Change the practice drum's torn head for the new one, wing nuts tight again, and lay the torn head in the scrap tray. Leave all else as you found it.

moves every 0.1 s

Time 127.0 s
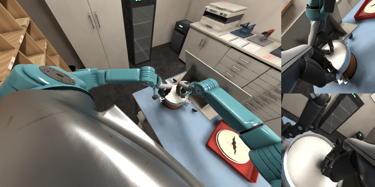C555 R565634340499600501490499599004t516539622i521556623m505561623e588575247 L536626333506600502409506460002t516462624i523445625m504445625e439588331

L501513501
L500508501
hold
hold
L500503501t502488496i498508497m500505498
L501502502t500501500i500501500m500501500
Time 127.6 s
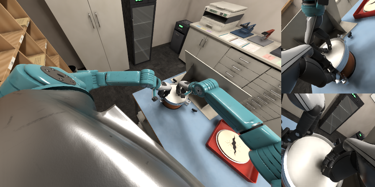C555 R565634340499600501490499599004t516539622i521556623m505561623e588575247 L537629333506600503409507460003t516463624i522445625m504445625e439589330

L501502503i500499500m500499500
L501502504t500501500i501498500m500498500
L502502505t500501500i500498500m500497500
L503501506t500502500i500497500m500497500
L504500506t499508500i500491500m500491500
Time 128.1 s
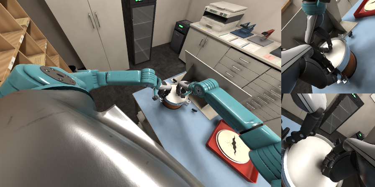C555 R565634340500600501490499599004t516539622i521556623m505561623e588575247 L537629334506600502409506460011t517468624i523442625m504441626e440589331

L505500507t498512499i499489500m500489499
L505500507t498511499m500491500
L505500507500500501500t498508499i499495500
L508501510499499504500t500500501i499498500
L513501512497498506500t500497501
